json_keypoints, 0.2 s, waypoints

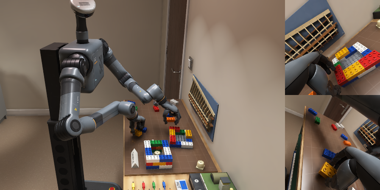R 351 -64 58, -1 -1 -100, 52 86 -1, 28, tips 17 24 123, 26 69 125, 6 68 125, -13 42 58. L 556 6 93, 1 -1 -100, -100 -8 -1, 42, tips 17 -17 124, 26 -76 125, 6 -76 125, -13 -40 67. Base. Camera 477 -1283 825, -7 91 -40, 100 8 2
{"right": {"points": [352.0, -62.9, 177.8, 339.0, -84.4, 58.1, 363.7, -43.4, 57.6], "thumb": [17.2, 24.4, 123.4], "index": [25.5, 69.0, 124.5], "middle": [5.6, 68.5, 124.7], "ring": [-13.4, 41.8, 58.3]}, "left": {"points": [555.0, 7.1, 212.9, 525.5, 3.8, 92.6, 587.2, 8.5, 93.2], "thumb": [16.8, -17.4, 123.5], "index": [26.1, -75.7, 124.9], "middle": [5.6, -75.9, 124.5], "ring": [-13.1, -40.0, 66.7]}, "base": [0.0, 0.0, 0.000]}

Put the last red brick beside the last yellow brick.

{"right": {"points": [400.9, -76.7, 195.5, 391.7, -91.7, 75.7, 408.7, -63.6, 75.4], "thumb": [17.7, 30.7, 122.3], "index": [25.6, 66.4, 124.1], "middle": [5.6, 64.8, 124.1], "ring": [-13.2, 41.1, 59.0]}, "left": {"points": [538.8, 63.8, 210.3, 508.7, 59.9, 90.1, 570.2, 66.7, 90.4], "thumb": [16.5, -17.5, 123.4], "index": [26.7, -75.7, 124.9], "middle": [5.6, -76.5, 124.5], "ring": [-13.1, -40.0, 66.8]}, "base": [0.0, 0.0, -0.001]}
